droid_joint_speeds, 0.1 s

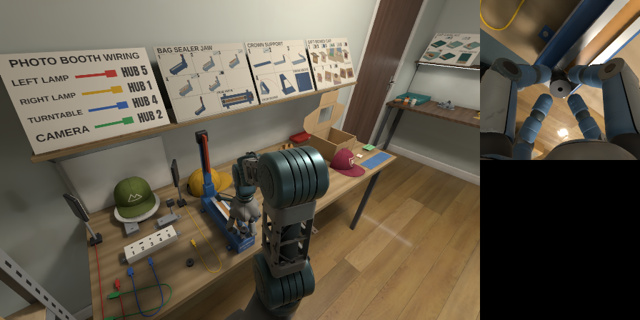R joints 85 -50 -1 133 -1 48 78, 294 -317 108, 0 1 -100, -38 -93 -1, 38, tips 0 -28 158, 28 0 157, 0 28 157, -28 0 157. Torso joints 538. Base. Head -52 33. Camera -5 93 750, 51 -66 -55, -79 -61 0

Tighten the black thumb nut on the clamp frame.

[0.15, -0.24, 0.06, -0.08, 0.02, 0.02, -2.10, 0.76, 0.000, 0.000, 0.000, 0.000, 0.000, 0.000, 0.000, 0.000, 0.000, 0.000, 0.000, 0.000, 0.000, 0.000, 0.000, 0.00, 0.00, 0.00]
